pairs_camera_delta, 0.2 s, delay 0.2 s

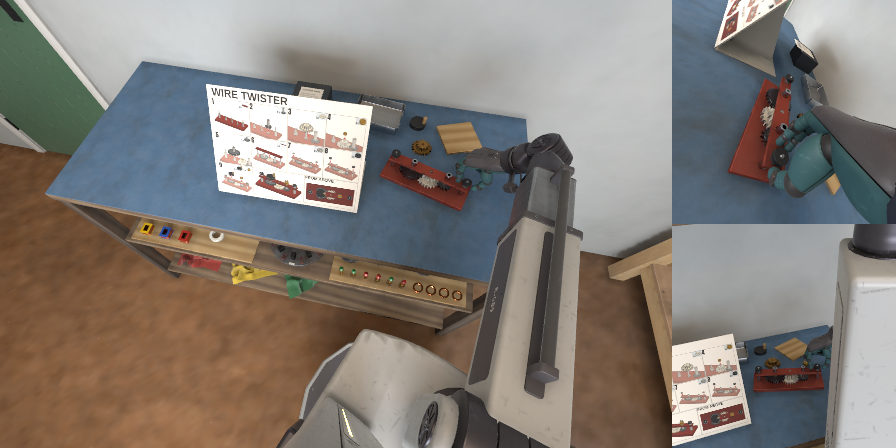R 367 -118 896, 1 45 89, -72 -62 32, 32, tips 15 24 122, 24 70 123, 6 71 123, -8 32 78, -18 32 70. Base. Head 34 63. Camera 1663, 0 -45 -89

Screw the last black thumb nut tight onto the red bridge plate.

position x=+0 y=-2 z=+0 rotation rx=+0.0 ry=-25.3 rz=-48.9 grip=-10 thumb thumb_x=+0 thumb_y=+6 thumb_z=+0 index index_x=+0 index_y=-5 index_z=+0 middle middle_x=+0 middle_y=-6 middle_z=+0 ring ring_x=+0 ring_y=+0 ring_z=-1 little little_x=+0 little_y=+0 little_z=+1 | base forward=+0 left=+0 turn_left=+0.0
